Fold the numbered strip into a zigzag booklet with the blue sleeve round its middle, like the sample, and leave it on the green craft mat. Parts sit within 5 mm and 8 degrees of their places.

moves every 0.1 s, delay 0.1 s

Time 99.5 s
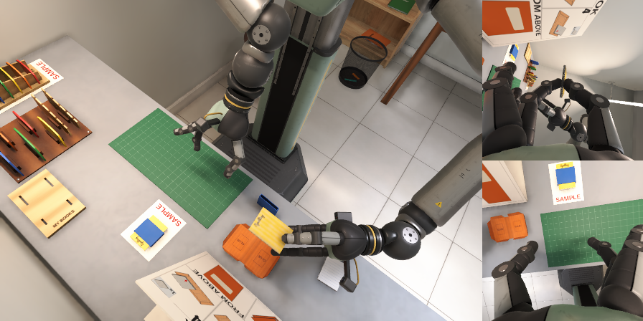C558 R502647342471591469426500567081t500450645i523601630m500549646r477603629e472545403 L539636292400493497508403477000t500509644i523422645m500493646r477422645e638583337

hold
hold
hold
L500498501499500500500
hold
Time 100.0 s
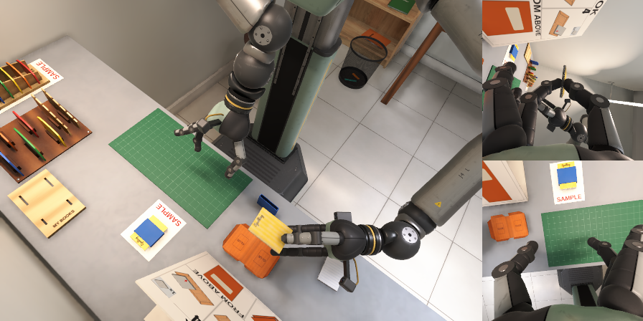C558 R502647342472591469426500567081t500450645i523601630m500549646r477603629e472545403 L539636292400493496508403477000t500509644i523422645m500493646r477422645e638583337

R499499503
hold
R499499503
hold
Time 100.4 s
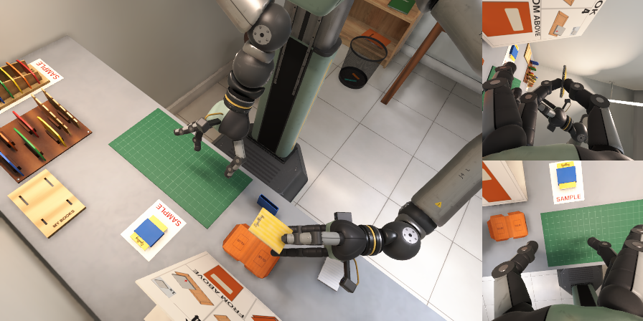C558 R502647343472591469426500567081t500450645i523601630m500549646r477603629e471544403 L539636292400493497508403477000t500509644i523422645m500493646r477422645e638583337

hold
R500499501 B500501500
B498507500
B494518499
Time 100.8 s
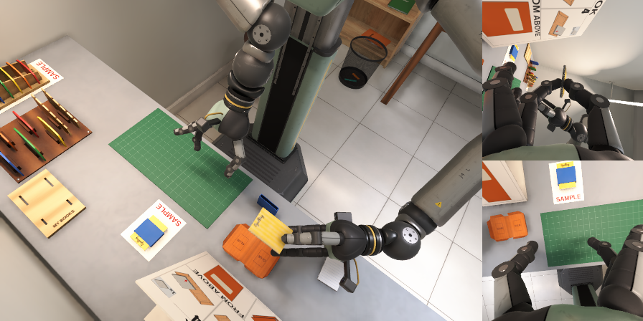C558 R502647342472591469426500567081t500450645i523601630m500549646r477603629e472544403 L539636292400493496508403477000t500509644i523422645m500493646r477422645e639583337

B489531499
B486541499
B484549499
B483550498
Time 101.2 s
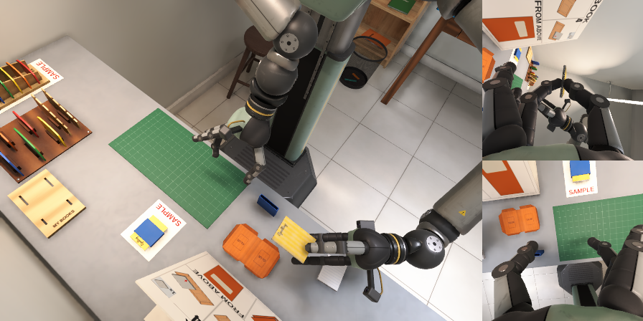C558 R519647336472591469426500567081t500450645i523601630m500549646r477603629e489544397 L556636285400493497508403477000t500509644i523422645m500493646r477422645e655583330

B484547498
B487541499
L495497504500500500500 B490531499
B493519499
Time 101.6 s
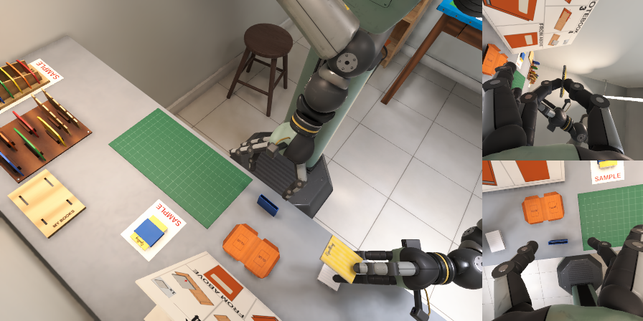C558 R537647329471591469426499568081t500450645i523601630m500549646r477603629e506544391 L574636278400492497508403477000t500509644i523422645m500493646r477422645e672583323

hold
hold
hold
hold
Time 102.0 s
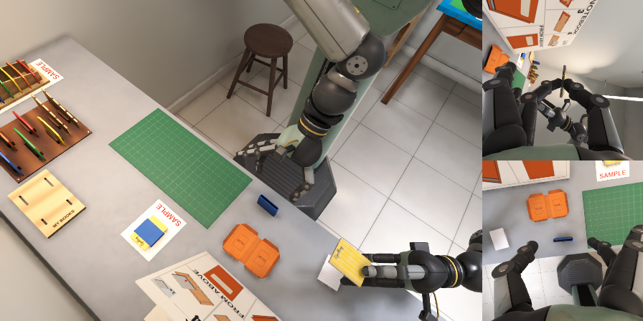C558 R537647329472591469427500568081t500450645i523601630m500549646r477603629e508544390 L574636278400493497508403477000t500509644i523422645m500493646r477422645e674583322

hold
hold
hold
hold
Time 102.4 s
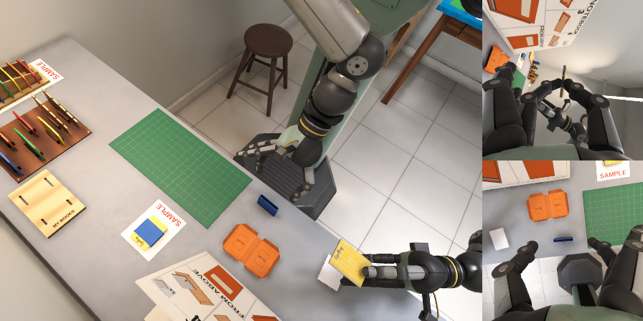C558 R538647329471591469426500568081t500450645i523601630m500549646r477603629e508545390 L575636278400492497508403477000t500509644i523422645m500493646r477422645e674583322

hold
hold
R496504505
R492510509
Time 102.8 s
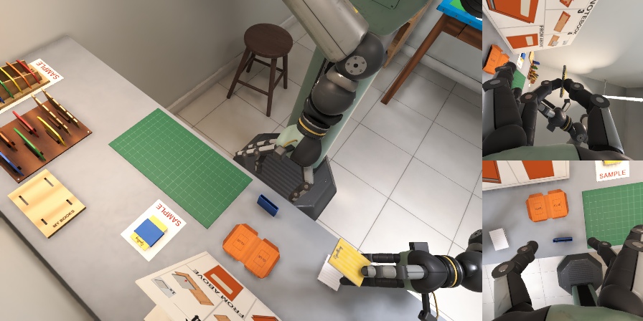C558 R537648329471591469426500568081t500450645i523601630m500549646r477603629e508545390 L574636278400493497508403477000t500509644i523422645m500493646r477422645e674583322

R490518511500499500500
R490525511
R493527507499499500500
R497524503
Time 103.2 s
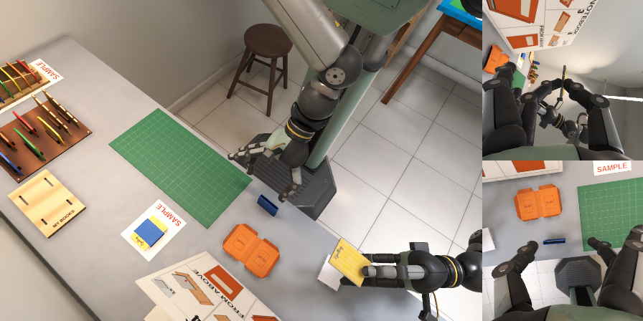C558 R533658333472591469426500567081t500450645i523601630m500549646r477603629e504551391 L574636278400493497508403477000t500509644i523422645m500493646r477422645e674583322

R500517502
R501510502
R500504501
hold
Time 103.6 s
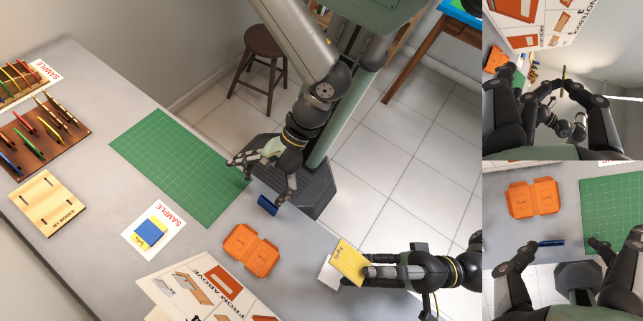C558 R533664333472591468425500567081t500450645i523601630m500549646r477603629e505554390 L575636278400492497508403477000t500509644i523422645m500493646r477422645e674583322

R499499502
hold
R501499501
R506499497e504509497 Lt500488494m500518491
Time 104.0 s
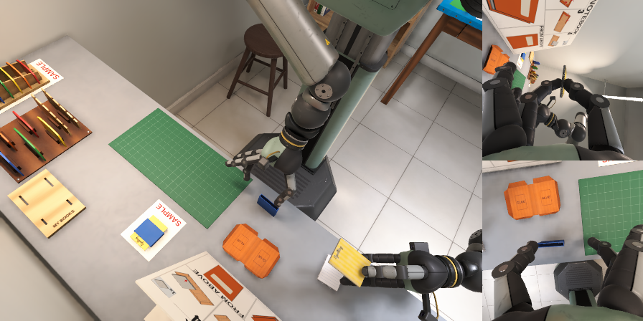C558 R533664333472591468425500567081t500450645i523601630m500549646r477603629e505554390 L575636278400493497508403477000t500509644i523422645m500493646r477422645e674583322

R512500493e507516495
R512501493
R509500495
R506499498
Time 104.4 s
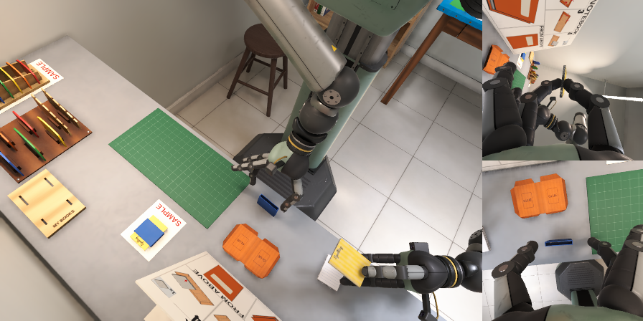C558 R538664330472591468425500567081t500450645i523601630m500549646r477603629e508559389 L575636278400492497508403477000t500509644i523422645m500493646r477422645e674583322

hold
hold
hold
R499507501t500505500m500496500
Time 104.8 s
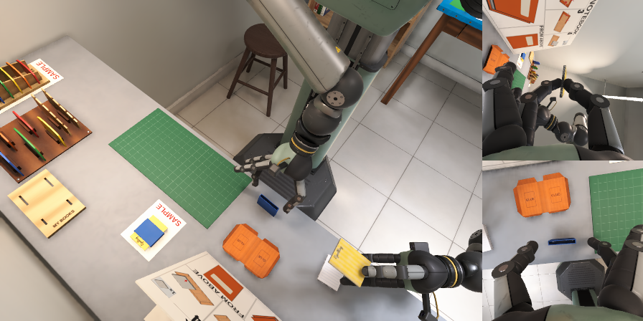C558 R538664330472591468425500567081t500450645i523601630m500549646r477603629e508559388 L575636278400493497508403477000t500509644i523422645m500493646r477422645e674583322

R499515500t500509500m500493500
R500521500t500512500m500489500e502523500
R500523501500500500500t500510500m500488500e499528502
R499518502m500488500e502521501
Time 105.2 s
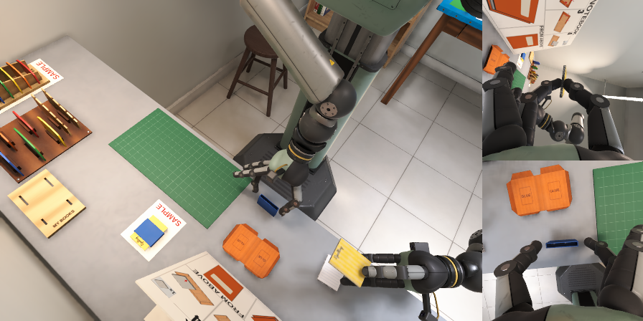C558 R538673329472591469426500567063t500459645i523601630m500539646r477603629e508567389 L575636278400493497508403477000t500509644i523422645m500493646r477422645e674583322

R499510502m500495500
R501504502t500504500m500499500
Rt500503500i500501499m500496500r500499501
R500499501t500506499i500499501m500490498r500496503
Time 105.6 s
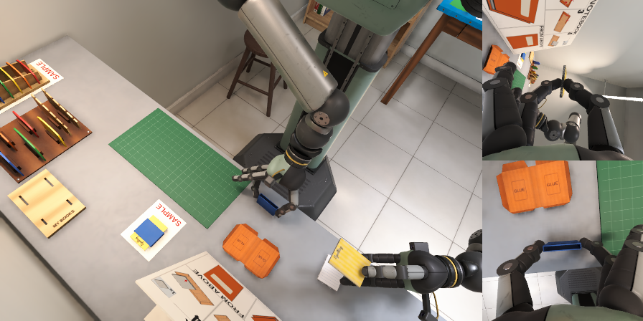C558 R538676329472591469426500567056t500462645i523601631m500535647r477602629e509569389 L575636278400492497508403477000t500509644i523422645m500493646r477422645e674583322

Rt500508498i500495504m500485497r500494505
R499497501t500508499i500492506r500494505 L498499503
R500489501t500509499i500492506m500486498r500494505 L493500508
R499478502500501499500i500494505r500494505 L485501515
R491468507501504496500t500510499i500493504r500493505 L476503524500501500500
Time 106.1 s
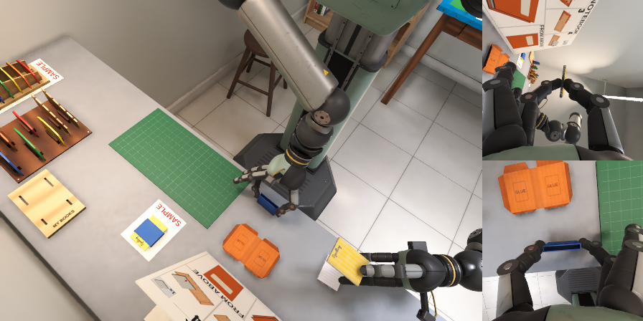C558 R538673329472591469426500567053t500462645i523593637m500533646r477595635e507566389 L572637279400492497508403477000t500509644i523422645m500493646r477422645e674583322

R481462512501508492500i500493504r500493504 L469505530
R470466517501512487500i500494503r500493504 L466506533499501500500
R462472520501515484500i500493504m500486497r500493504 L466506533499501500500
R459477522501517482500i500493504r500493504 L466505532
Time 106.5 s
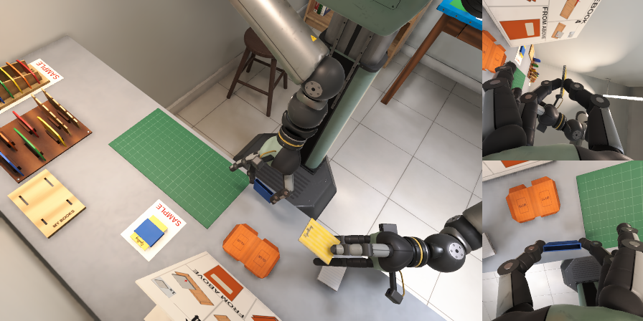C558 R528658334481595474437509577053t500463645i523586641m500534647r477587640e488558399 L558639291400492499508403477000t500509644i523422645m500493646r477422645e669586320

R460480523501517481500i500493503r500493504 L467505532500501500500e479509494
R459481523501517481500i500496502r500493503 L468506532499502500500
R458483523502518481500 L468506532
R457484524502518481500 L467506532
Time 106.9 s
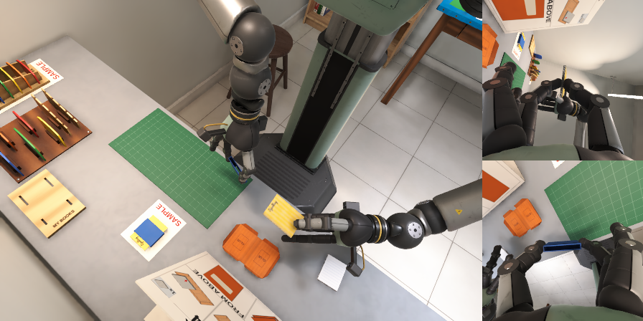C558 R510650343502598478463521591053t500463645i523579645m500534647r477579644e468558420 L543642304400492501508403478000t500509644i523422645m500493646r477422645e660590318

R458484525501518481500 L467505532500501500500
R457485525501519480500 L467505532
R457485524502519479500 L467506532499501500500e470515500
R456485524502520478500 L467506533e468515501
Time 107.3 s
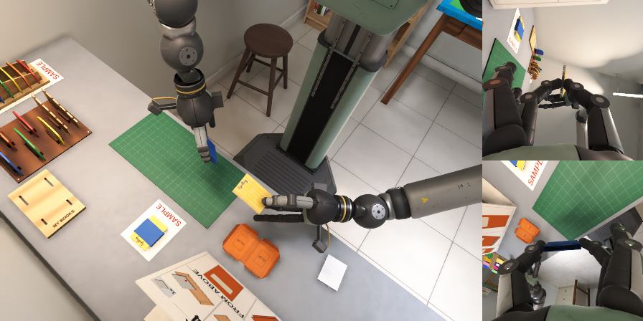C558 R491643352525594478498523597053t500463645i523579645m500534647r477577645e457560442 L528645317400491502508403478000t500509644i523422645m500493646r477422645e649597317

R458486523501521478500 L467506532500501500500e469516503
R463488521501522477500 L468506531500501500500
R470490516502523476500 L468505530
R485496505502523476500 L471505529500501500500
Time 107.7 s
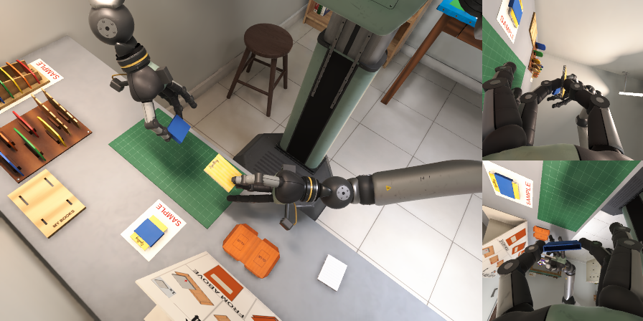C558 R474637361547583469536513592053t500463645i523579645m500534647r477577645e454565457 L512648330400491503508403479000t500509644i523422645m500493646r477422645e636604319

R501502495501520478500 L476505524
R509504492501515483500 L484503516500501500500
R511503492501510490500 L491501510
R511502493500505496500 L497500504
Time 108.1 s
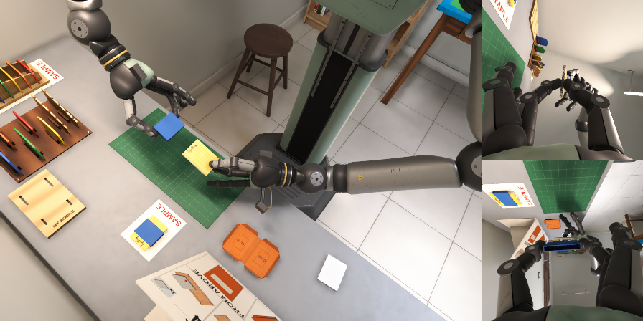C558 R474638359559568457562496579053t500463645i523579645m500534647r477577645e454573461 L502650339401491505508403479000t500509644i523422645m500493646r477422645e629608322

R509502495
R506501496
R504500498
R503500499
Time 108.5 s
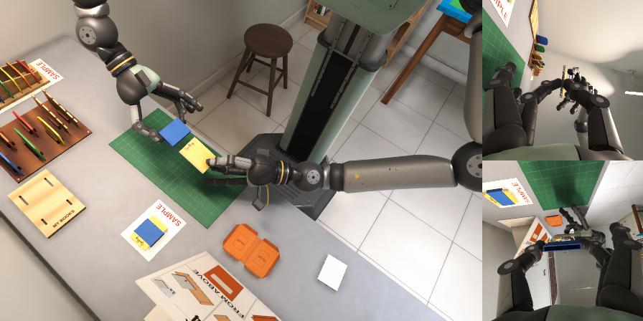C558 R477639356560567456564495577053t500463645i523579645m500534647r477577645e454574461 L501651340401491505507403479000t500509644i523422645m500493646r477422645e628608322

hold
hold
hold
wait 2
R503499500
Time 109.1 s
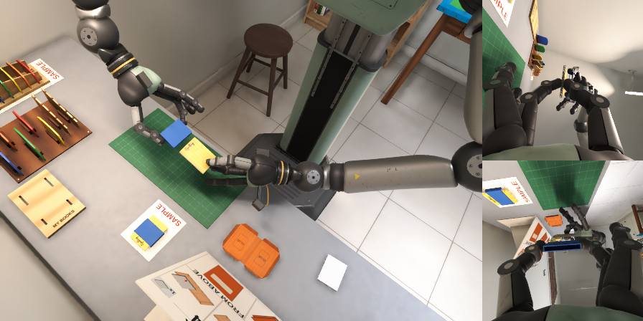C558 R477639356560567456564495577053t500463645i523579645m500534647r477577645e454574461 L501651340401491505507403479000t500509644i523422645m500493646r477422645e628608322

hold
R502499500
L501499501
hold
R501500501
R501503502500500499500
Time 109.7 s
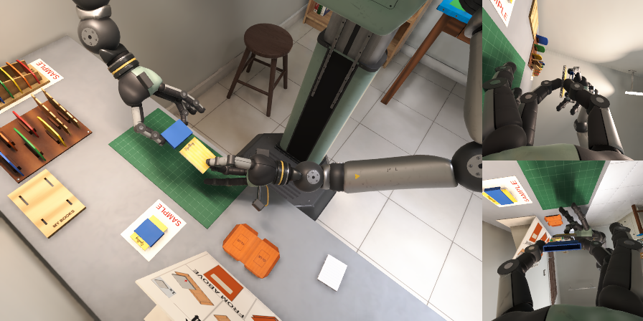C558 R477639356560567456564495577053t500463645i523579645m500534647r477577645e455574460 L501651340401491505507403479000t500509644i523422645m500493646r477422645e628608322

R501507504501500498500
R502508503501499498500
R503507502
R503504500500500499500
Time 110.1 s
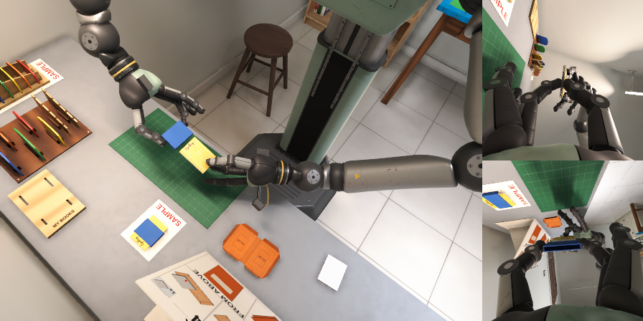C558 R478642357562566457563492578053t500463645i523579645m500534647r477577645e455576460 L501651340400491505507403479000t500509644i523422645m500493646r477422645e628608322

R503501499
R504500498
R505500498
R507501496
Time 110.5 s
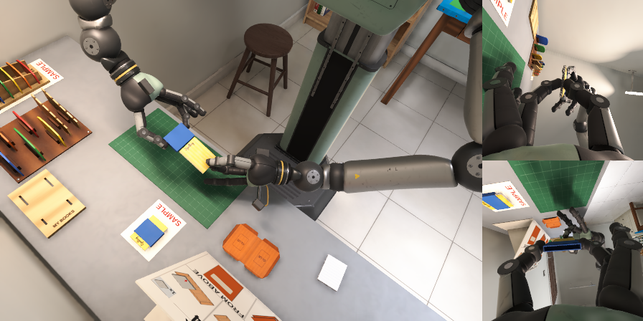C558 R479643356562565457563492577053t500463645i523579645m500534647r477577645e455577459 L501651340401491505507403479000t500509644i523422645m500493646r477422645e628608322

R509502495
R512503492
R514504490
R515505488
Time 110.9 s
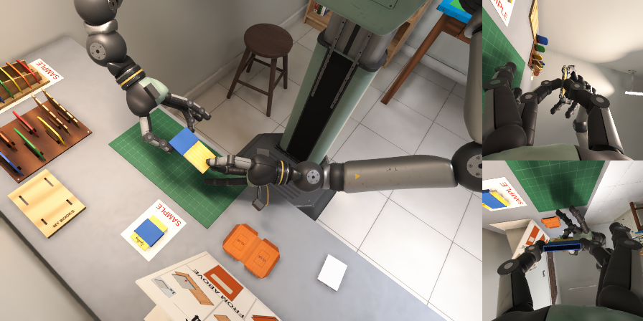C558 R483645353562565457563492577053t500463645i523579645m500534647r477577645e456579456 L501651340401491505507403479000t500509644i523422645m500493646r477422645e628608322

R515504488
R514504490
R511504493e501500490
R507501496e501499493
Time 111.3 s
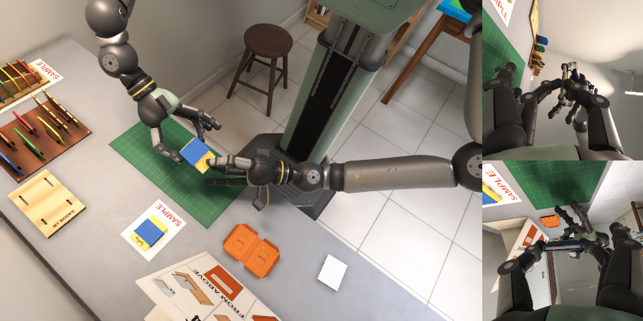C558 R489647348562566457563492577053t500463645i523579645m500534647r477577645e457580453 L501651340401491505507403478000t500509644i523422645m500493646r477422645e628608322

R503499499
hold
hold
Lt500490496m500514494
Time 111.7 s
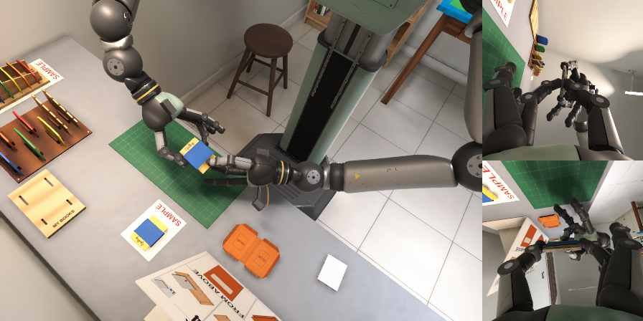C558 R490647348562565457563492577053t500463645i523579645m500534647r477577645e457580452 L501651340401491505507403478000t500509644i523422645m500493646r477422645e628608322

Lt500496498m500506498
Lt500501500m500499500
hold
Lt500501500
Lt500501500m500500499
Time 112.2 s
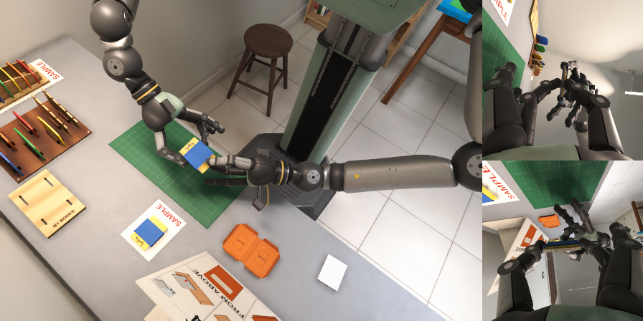C558 R490647348562565457563492577053t500463645i523579645m500534647r477577645e457580452 L501651340401491505507403478002t500510645i523422645m500491647r477422645e628608322

Lt500503500m500498500
Lt500507500i500493497m500493500r500493497
Lt500511500i500486492m500489500r500486492
Lt500512500i500483490m500488500r500486492
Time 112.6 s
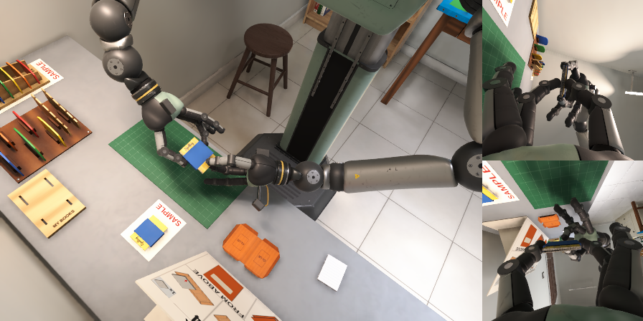C558 R490647348562565457563492577053t500463645i523579645m500534647r477577645e457580452 L501651340401491505507403478009t500514645i523419644m500488647r477419644e628608322

Lt500512500i500484489m500488500r500487491
Li500488491r500488491
Li500492494r500490492
Li500495496
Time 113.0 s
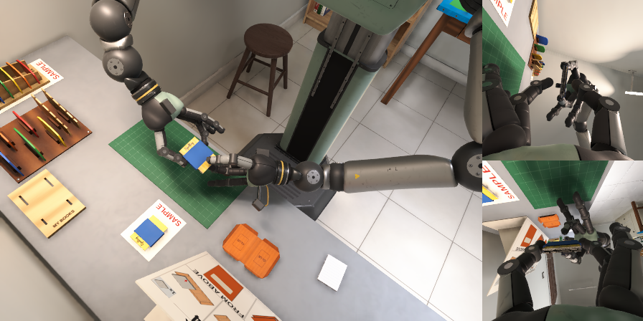C558 R490647348562565457563492577053t500463645i523579645m500534647r477577645e457580452 L501651340401491505507403478033t500526645i523401632m500475647r477403634e628608322

Lr500496497
hold
hold
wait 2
L505500499
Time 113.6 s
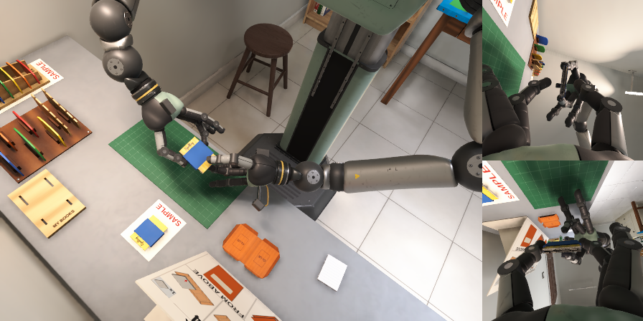C558 R490647348562565457563492577053t500463645i523579645m500534647r477577645e457580452 L501651340401491505507403478036t500528645i523397629m500474647r477397629e628608322

L511501496
L522503493e512496496
R501500501 L531503490
R502508500501500500500 L536500488
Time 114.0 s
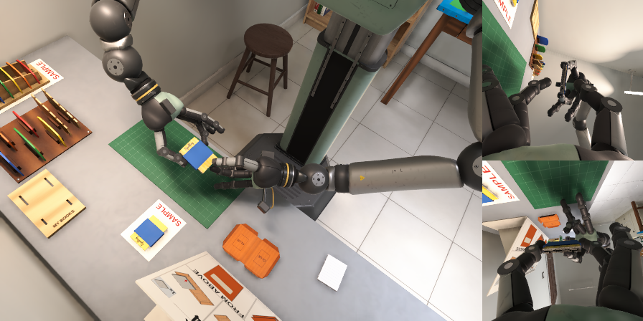C558 R490648348562565457563492577053t500463645i523579645m500534647r477577645e457580452 L508652338400492505507403479036t500528645i523398629m500474647r477397629e634606320

R503519498501500499500 L538498489
R504532497502501498500 L537497490
R504541496502501498500 L534497491
R503546498502500498500 L527497493
